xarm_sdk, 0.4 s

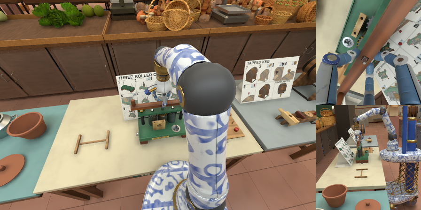R 481 77 229, -4 -1 -100, 100 7 -4, 27, tips 0 -27 147, 14 12 145, -15 12 145. Base. Head -5 48. Camera 18 144 722, 67 -6 -74, -9 -100 0
arm.set_servo_cartesian([481.0, 77.4, 228.9, -177.7, 0.5, 94.3])
arm.set_gripper_position(163)
arm.move_thumb(0.0, -26.7, 147.3)
arm.move_index(14.3, 12.4, 144.8)
arm.move_middle(-14.7, 12.3, 144.6)
base.move(0.0, 0.0, 0.0)
head.move(-5.1, 48.0)

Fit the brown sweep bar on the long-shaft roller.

arm.set_servo_cartesian([480.8, 77.4, 227.5, -177.7, 0.5, 94.3])
arm.set_gripper_position(200)
arm.move_thumb(0.0, -30.3, 147.5)
arm.move_index(17.4, 14.2, 145.1)
arm.move_middle(-18.0, 14.0, 144.8)
